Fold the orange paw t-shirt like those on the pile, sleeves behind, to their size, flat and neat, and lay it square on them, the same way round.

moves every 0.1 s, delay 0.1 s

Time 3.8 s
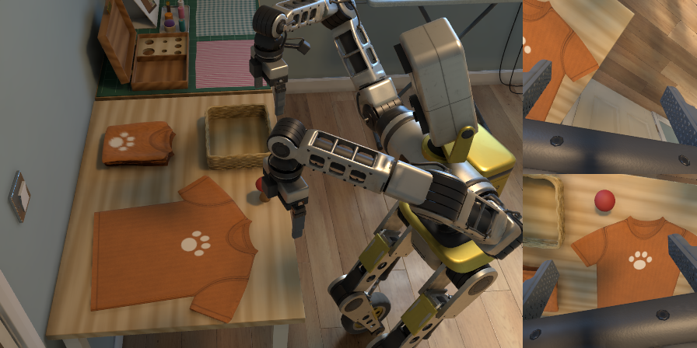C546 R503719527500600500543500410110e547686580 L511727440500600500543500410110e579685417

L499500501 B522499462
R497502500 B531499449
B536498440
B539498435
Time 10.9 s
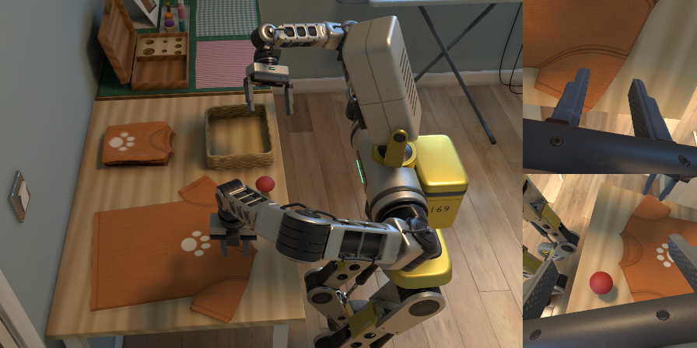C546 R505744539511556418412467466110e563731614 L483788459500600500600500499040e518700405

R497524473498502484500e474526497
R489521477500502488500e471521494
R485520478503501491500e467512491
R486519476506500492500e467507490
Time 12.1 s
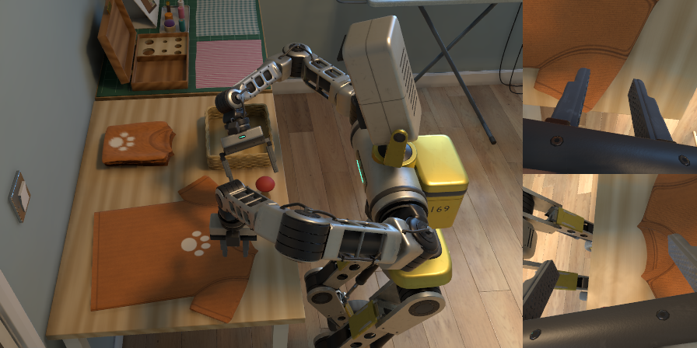C546 R494773507532571437406515470110e522738598 L483788459500600500600500499040e518700405

R487518499518503504500e483474481
R486515504518504505500e487474482
R484512507517504505500e489474482
R483510510517504506500e492474483
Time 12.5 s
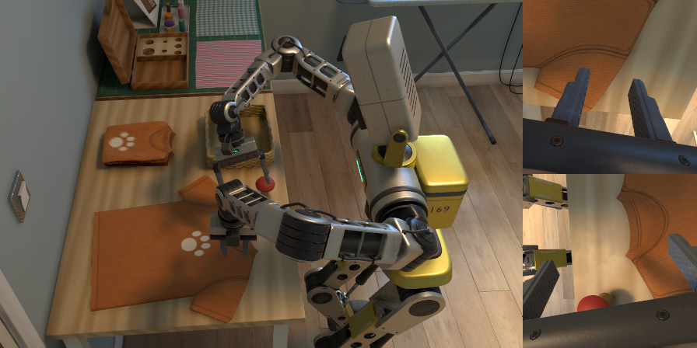C546 R488781507526587458404518479110e515726589 L483788459500600500600500499040e518700405

R483507512516505507500e494474483
R483504514514505507500e497476485
R483502515513505507500e499478487
R484501515512505506500e500480488
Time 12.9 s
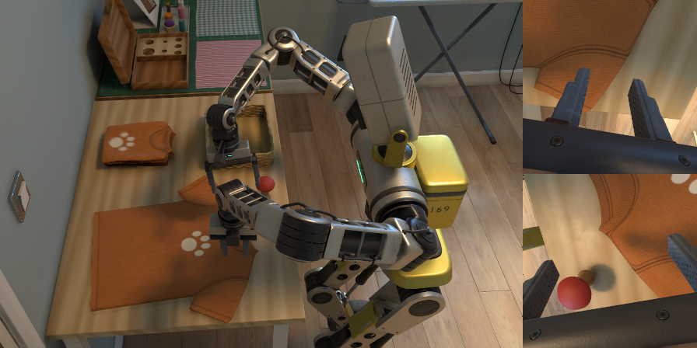C546 R481784512514597478401512490110e512715582 L483788459500600500600500499040e518700405

R485499514511504506500e500482489
R487498513509503506500e501485491
R490497511507503505500e502488493
R492498509505503503500e502491495
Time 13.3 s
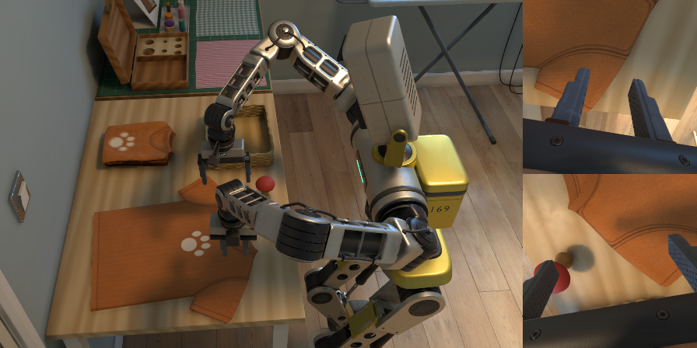C546 R474784518504600494400504498110e512707577 L483788459500600500600500499040e518700405

R494498507504502502500e501493496
hold
R499500501501500501500
hold
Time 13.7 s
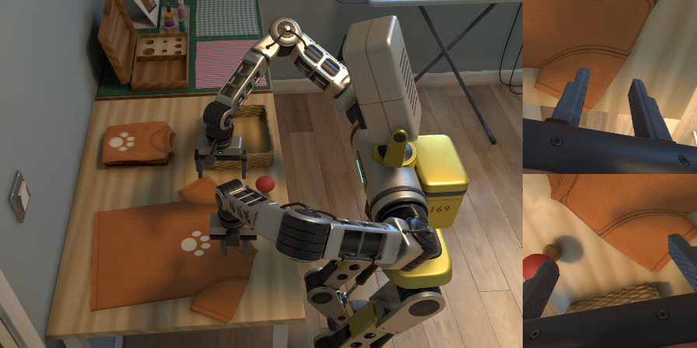C546 R471783521500600500400500501110e513704576 L483788459500600500600500499040e518700405

hold
R501503500500500500482 L500503500500499500500
R501507500500499500464e498508503 L500506500500498500500
R501513501500497500500e496516506 L501511500500498501500
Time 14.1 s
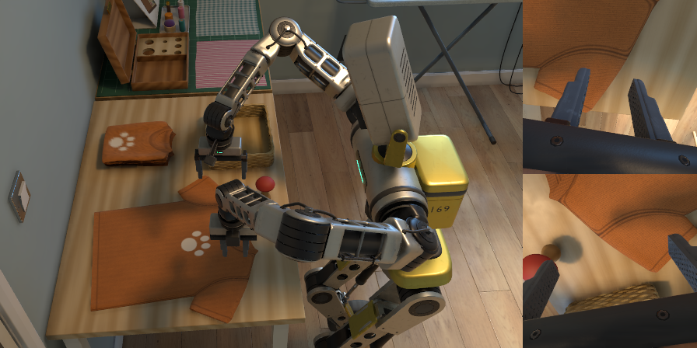C546 R472783521500600500400500501104e512705576 L483788459500600500600500499040e518700405

R502518502500496500481e495518507 L502515501500497501500e495510498
R502523502500496500500 L503519501500496500500e492517495
R502526501500496500482 L503522500500495500497e492518495
R502528502500495500500e495516502 L503524500500495500500e492516499
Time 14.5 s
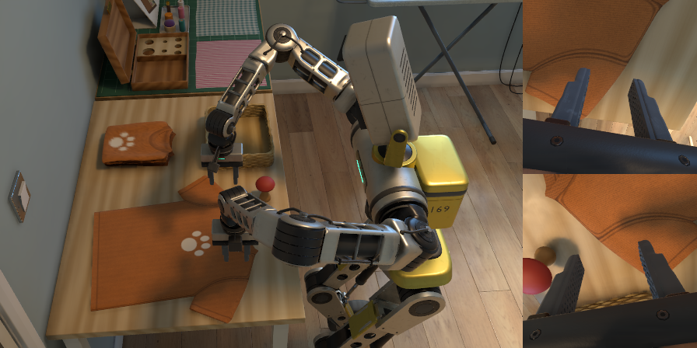C546 R472791522500600500400500496056e510711578 L484795459500600500600500504040e516704405

R503529503500495500500e495522505 L503524501500495500500
R503528503500495500500e496521504 L502524501500495500500e493515501
R502526502499495500500 L502522501501495500500e493520498
R502523501499496500500 L502519501501495500500e495517497
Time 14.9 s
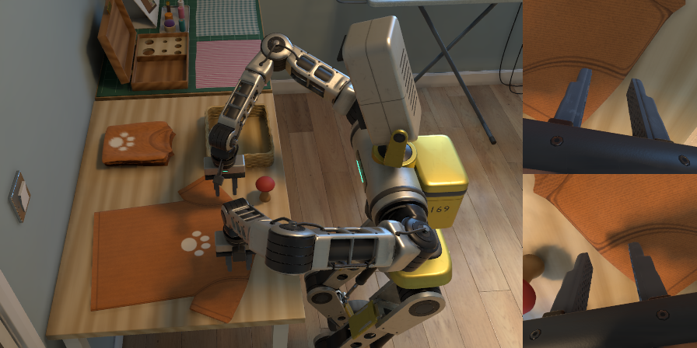C546 R473804523500600500401500488038e508720579 L485805459500600499599500512037e512711405

R502520501500497500500 L502517501500496500500e496514499
R501515501500497500500 L502512501e497510500
R501509501 L501507500500499501500
R501504501 L501504500
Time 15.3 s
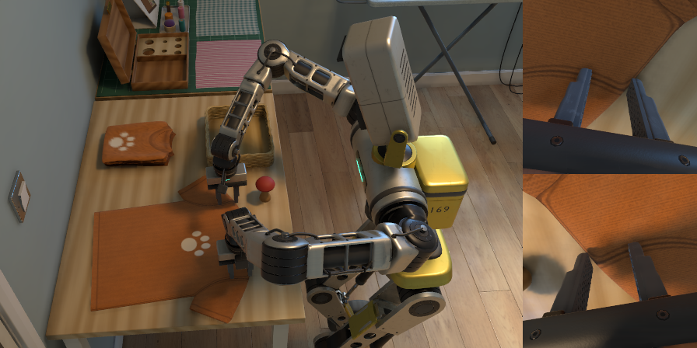C546 R474812523500600500402500482038e507724578 L486813460500600500598500517037e510718404

L501502500500499500500
R500500500 L500500500
hold
R499500500 L499500500
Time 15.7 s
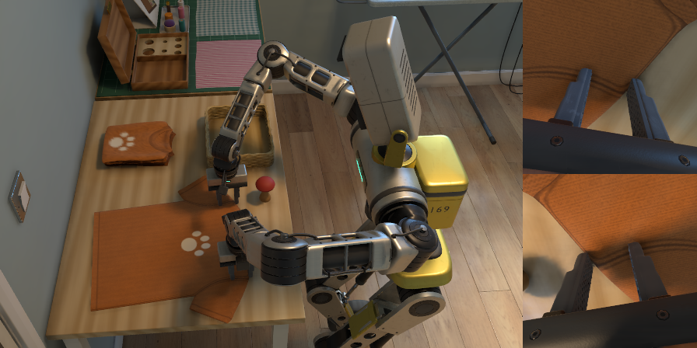C546 R474814523500600500402500482038e507725578 L486814460499600500598500519037e510718405

R498504500501499500500 L498503500
R497507499 L498506500500501499500
R498506499 L498506499
L499504499
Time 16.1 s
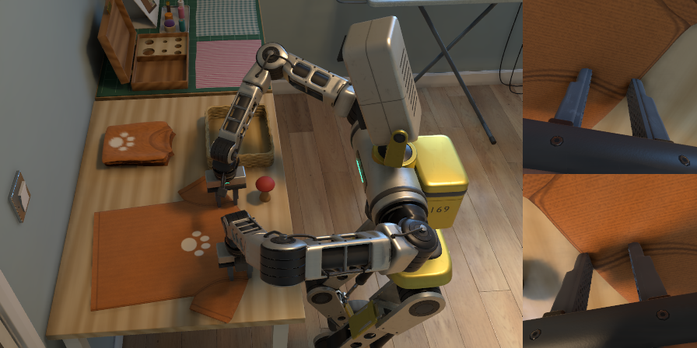C546 R473815523500600500402500481038e506725577 L485815460500600500598500518037e510719405

R500503500500500500497
L500503499
hold
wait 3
R500503501500500499503 L500502499
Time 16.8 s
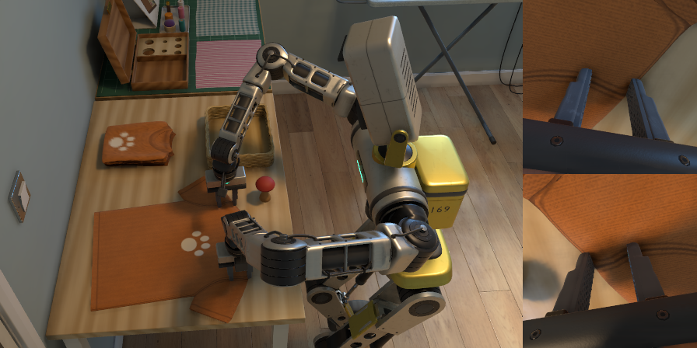C546 R473815523499600500402499481035e506725577 L485815460500600500598500518037e510720405

hold
hold
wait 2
R501503500500500500493 L500503500500500500494
hold
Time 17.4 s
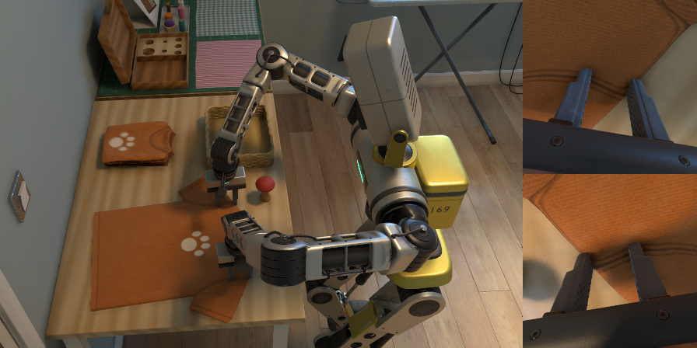C546 R473815523500600500402500481037e506725577 L485815460500600500598500518037e510720405

R501503501
hold
R501503501500500499496 L500503499500500499496
hold
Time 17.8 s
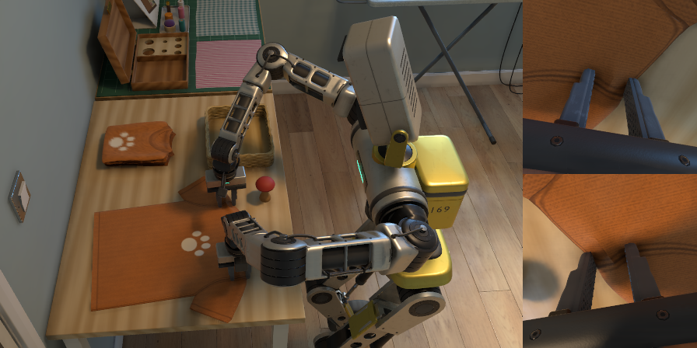C546 R473815523499600500402499481027e506725578 L485815460499600500598501518027e510720405

hold
hold
R501503500501500499495 L501503500499500499495
hold
hold
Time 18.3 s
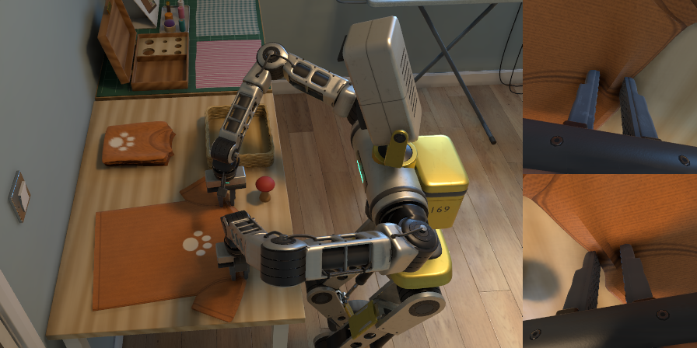C546 R473815523499600500402499481022e506725577 L485815459500600500598500518022e510720405

hold
R501503501500500499495 L501503500500500499495
hold
hold
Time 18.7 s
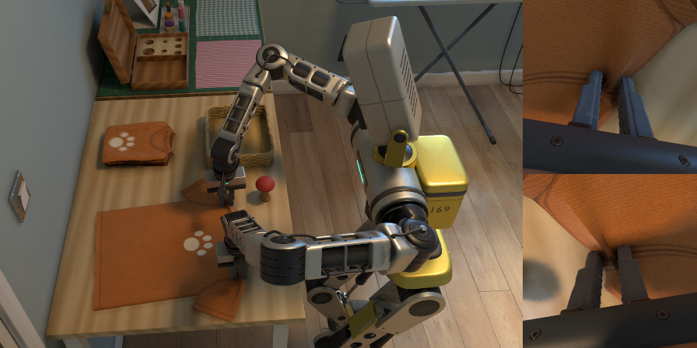C546 R473815523499600500402499481017e506725577 L485815460500600500598500518018e510720405

hold
R501503501500500499495 L501503499500500500495
hold
hold
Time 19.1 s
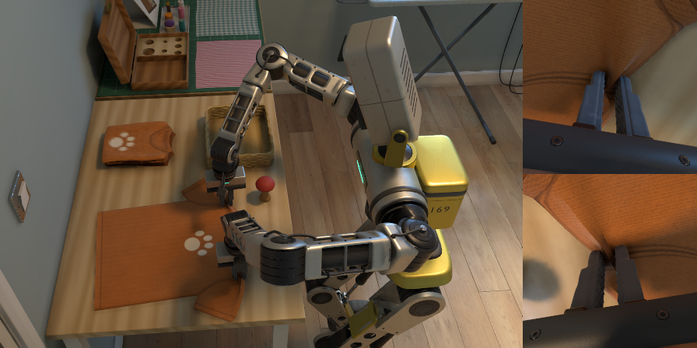C546 R473815523499600500402499481013e506725577 L485815460499600500598501518013e510720405

L501504499500499499500
R501503501501500499497 L501504499500499499496
R501503501501500499497 L502503499500500499500
hold
R501504501500500500500 L501504500
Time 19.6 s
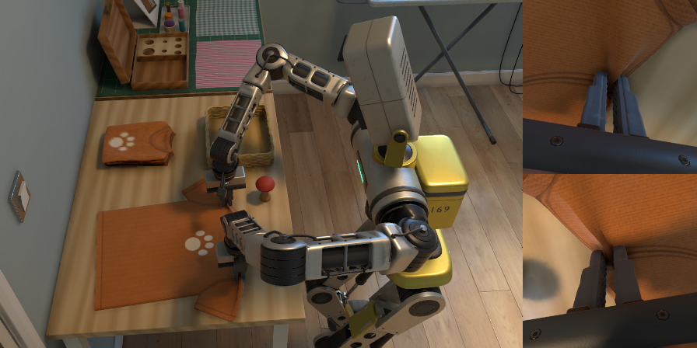C546 R473815523500600500402500481010e506725577 L485815460499600500598501518008e510720405

R501503501500500500497 L501504500500500499497
R501503501500500499497
L501504499500500499503
R500500500500500500500 L500500500500500500500
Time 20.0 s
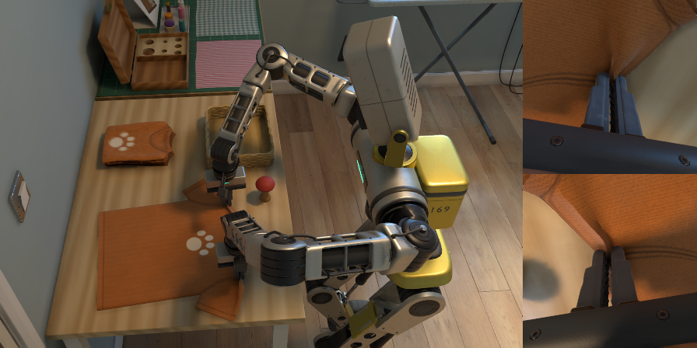C546 R473815523499600500402499481005e506725577 L485815460500600500598500518004e510720405

hold
R500501500500500500496
hold
R500501500500500500505
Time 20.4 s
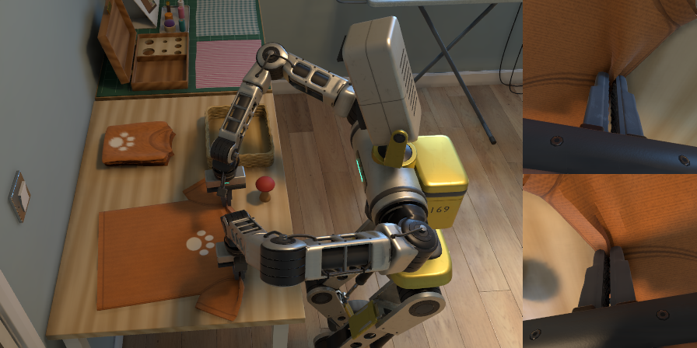C546 R473815523499600500402499481004e506725578 L485815460499600500598501518005e510720405

R500501500500500500495 L500501500500500500495
hold
hold
hold
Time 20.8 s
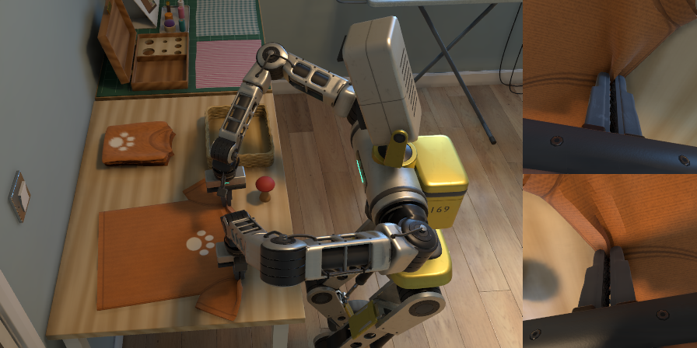C546 R473815523499600500402499481004e506725578 L485815460499600500598501518003e510720405

R499496500 L499496499
R499490500500500499500 L498490498
R499484499500501499500 L498485497500500499500
R499482498 L498482496
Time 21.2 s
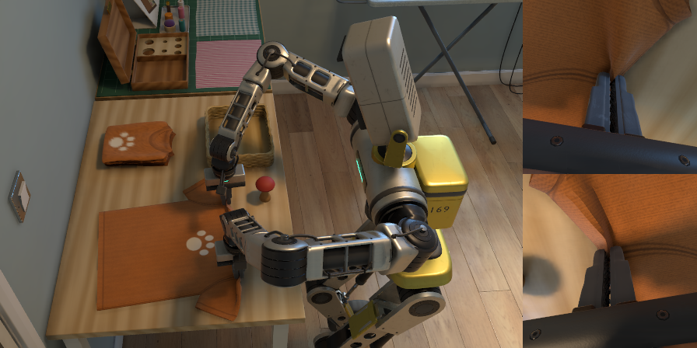C546 R473812523500600500402500481004e506725578 L484812459500600500598500518003e510719404

R499479497 L498479496
R500478497501501499500 L499477496499501500500
R500476497 L499476496
R500475497 L499476496
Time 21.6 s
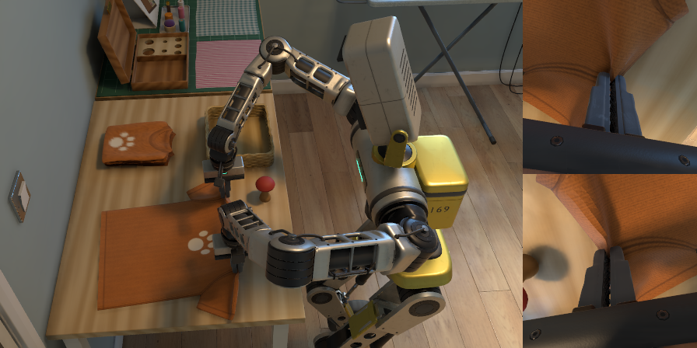C546 R473802522501600500401501483004e507721578 L484802457500600500599500517003e513714401

R501475496 L500475495500501499500
R501475495500501500500 L500475495
R501475496e504486498 L499475495
R501476496 L500476496500501500500
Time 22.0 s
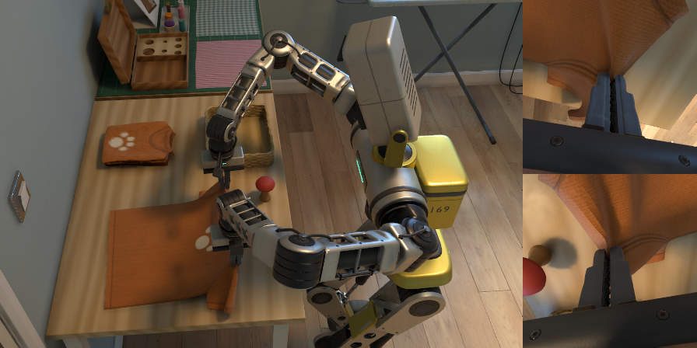C546 R473791520501600500401501484004e509716578 L483791455501600500599499516003e516709398

R501478496500501500500 L500478496e508488496
R501480496 L500481496
R501483496 L500483496
R501487497 L500486497
